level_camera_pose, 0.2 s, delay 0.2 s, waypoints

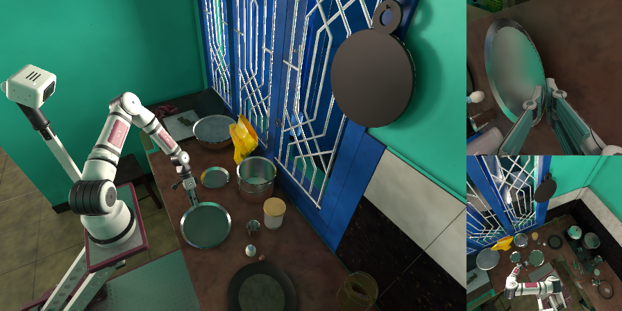R -235 1069 788, 25 83 -50, -39 56 73, 4. Camera 1880, -3 68 73, 100 4 0
R441767447525583450461556573004

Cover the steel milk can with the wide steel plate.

R441759448532575442464567565000
